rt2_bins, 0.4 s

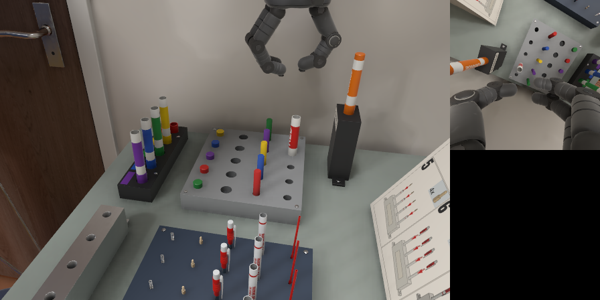R 799 25 175, -1 0 -100, -100 -9 1, 26, tips 0 -25 158, 15 24 160, -15 23 160. Camera 633 -598 418, 6 83 -55, 100 -8 -1

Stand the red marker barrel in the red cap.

0 138 125 84 128 128 128 211 128 128 128 128 128 128 128 128 128
